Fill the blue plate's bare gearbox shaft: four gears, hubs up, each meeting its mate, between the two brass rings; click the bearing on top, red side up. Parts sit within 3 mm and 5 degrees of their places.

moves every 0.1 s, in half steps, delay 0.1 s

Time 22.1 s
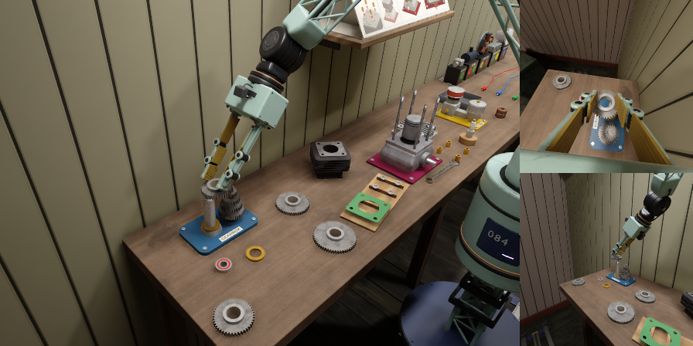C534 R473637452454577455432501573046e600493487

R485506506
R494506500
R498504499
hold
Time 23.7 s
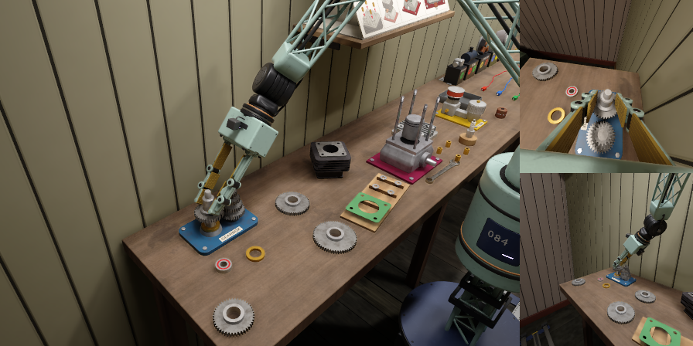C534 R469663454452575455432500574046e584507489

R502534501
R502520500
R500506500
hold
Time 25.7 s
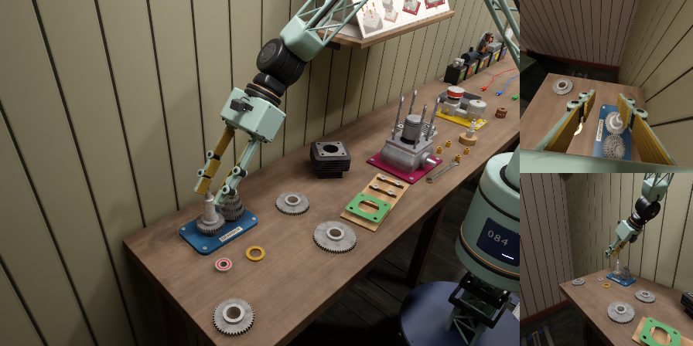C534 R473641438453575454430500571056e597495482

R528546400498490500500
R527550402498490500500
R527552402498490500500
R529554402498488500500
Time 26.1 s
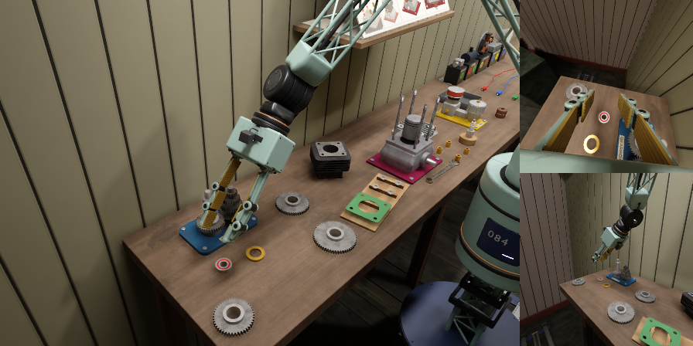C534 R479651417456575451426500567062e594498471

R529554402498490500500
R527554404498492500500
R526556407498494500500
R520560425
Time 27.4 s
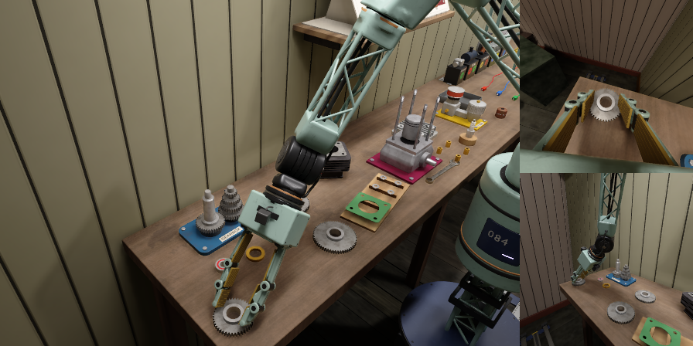C534 R488676387459574447421500561062e583514450

hold
R498500500
R498500499500500500460
R498500499500500500460
R500500498500500500460
R500500500500500500460
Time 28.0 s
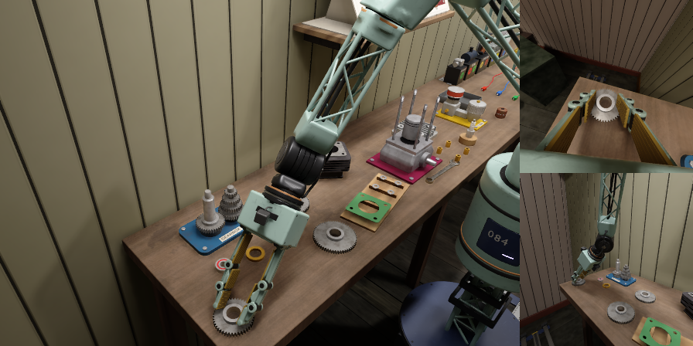C534 R487676387459574447421500561047e583514450

R500500500500500500490
R500500500500500500490
R500496500500500500490
R500482500
R500460500
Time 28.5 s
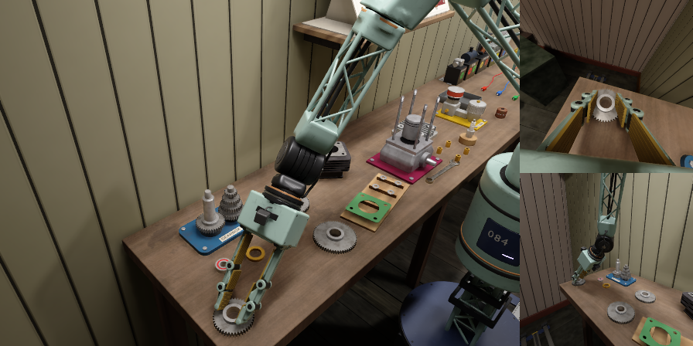C534 R487676387459575447421500561045e583514450

R500428506500502500500
R498404517500504500500
R492396533500506500500
R488402549500506500500
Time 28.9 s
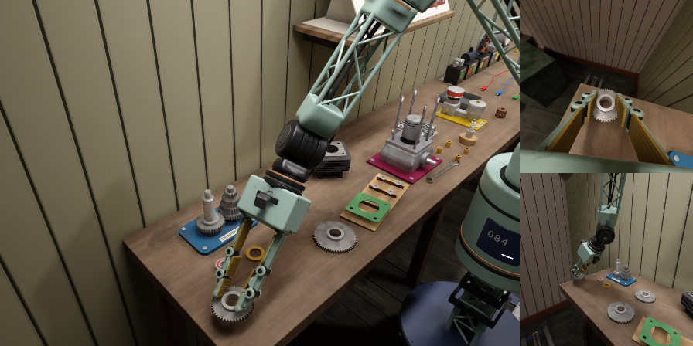C534 R487664388458575448422500562045e590506452

R480422569498506500500
R478438584498508500500
R473454596498508500500
R474468600500508502500
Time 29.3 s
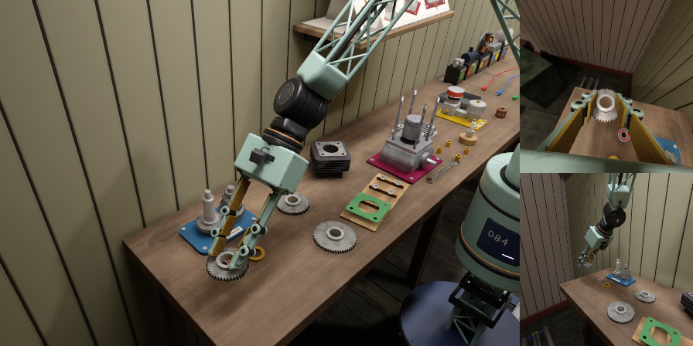C534 R484647402456575450425501566045e598496461

R473476604500508502500
R473480604500508500500
R473480604502508500500
R473480604502508500500
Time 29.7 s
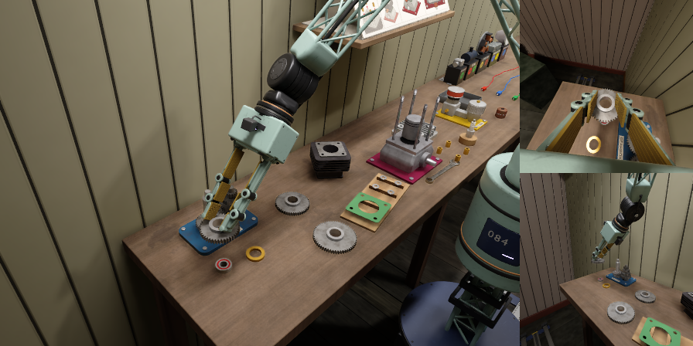C534 R478641423453574452429501570045e599494473

R474480601502508501500
R474480600500506502500
R476486584
R480492569
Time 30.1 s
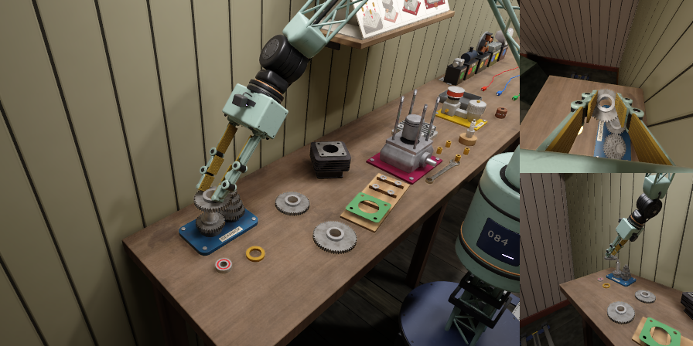C534 R473638444452574454432501573045e599493483

R484500541502502501500
R489504523
R496508507
R498506500
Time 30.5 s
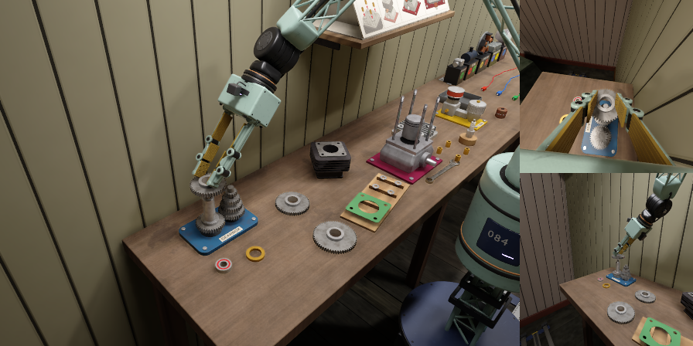C534 R469637454451574454432500573045e597495489

R500502500
R500500500
hold
hold
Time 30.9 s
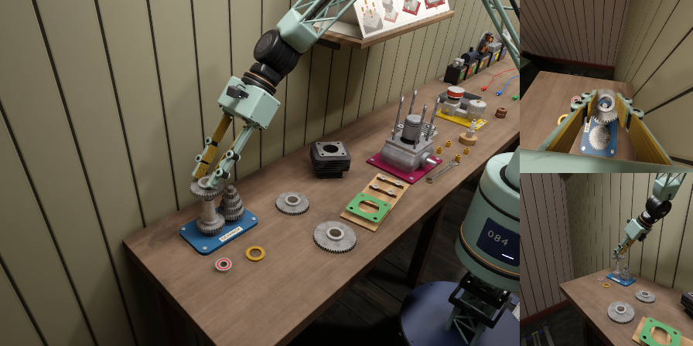C534 R469639454451574455432500574045e597495489

R500516500
R500532498
R498540499
R502536500
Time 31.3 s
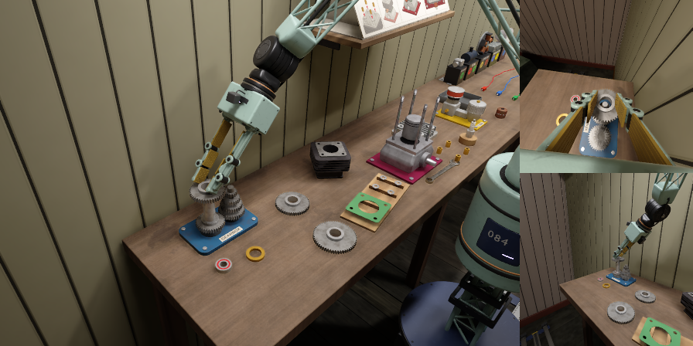C534 R468644454451574455432500574045e594498489

R502548501
R500566500
R500570500
R502562500
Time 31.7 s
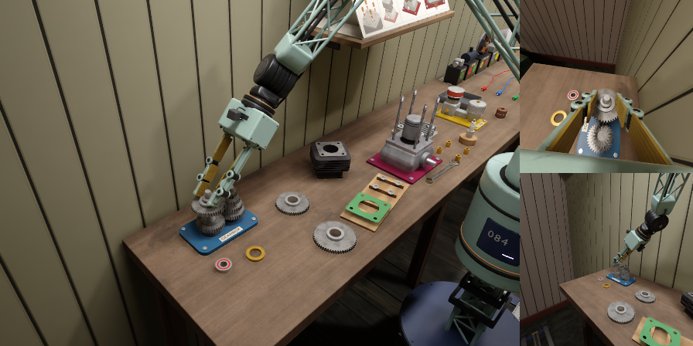C534 R468657454451574455432500574045e587504489

R502540501
R500524502
R502508501
hold
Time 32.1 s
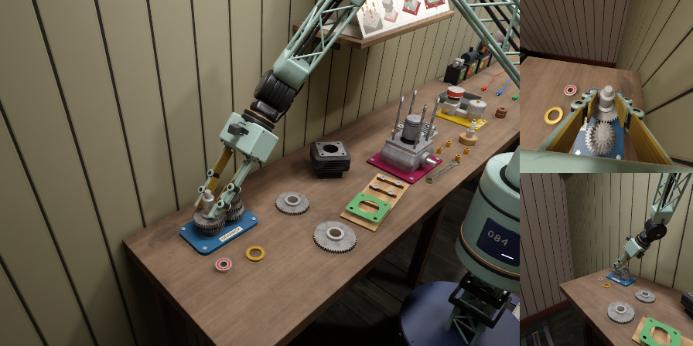C534 R468663454451574455432500574045e584507489

hold
R500500500500500498511
R500498500
R500496500
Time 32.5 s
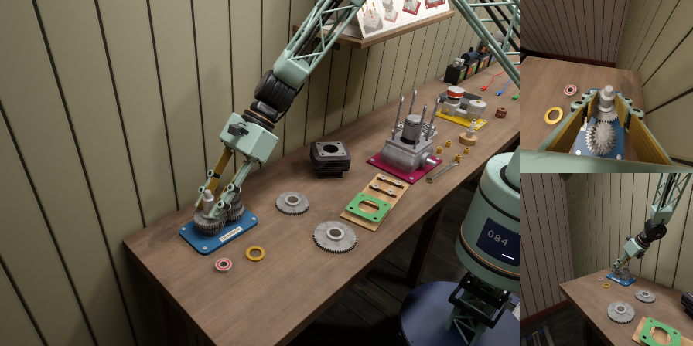C534 R468663454451574455433500574048e583507489

R500492500
R500478500
R500458500
R502426500
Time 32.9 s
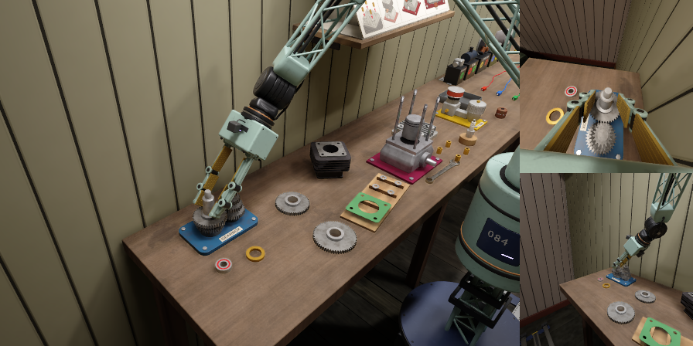C534 R468660454451574455433500574056e584506489

R502406500
R513406501
R525426502500500500505
R551464506500504500500
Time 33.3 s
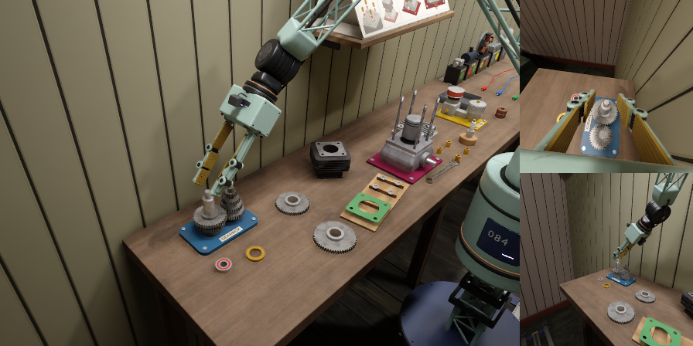C534 R470642454451574455433500574056e594497489

R574498508500510500500
R587526511500514498500
R592538514501518498500
R591544518501520496500
